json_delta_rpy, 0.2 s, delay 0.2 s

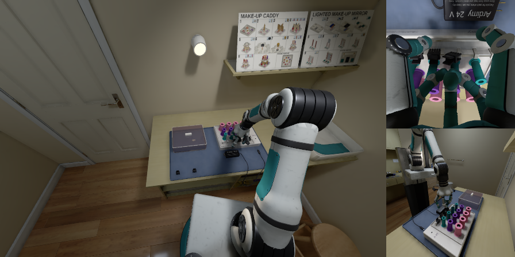R 621 -24 123, 18 5 -98, 60 79 15, 39, tips 0 -59 147, 70 -23 147, 2 1 133, 12 -17 99, -11 -4 141. Base. Camera 20 199 868, 64 10 -76, 16 -99 0

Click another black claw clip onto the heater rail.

{"arm": {"grip": 0.27, "index": {"index_x": -4.3, "index_y": 0.9, "index_z": 0.1}, "middle": {"middle_x": 1.8, "middle_y": 2.5, "middle_z": 3.2}, "little": {"little_x": -0.8, "little_y": -0.9, "little_z": 1.6}}}
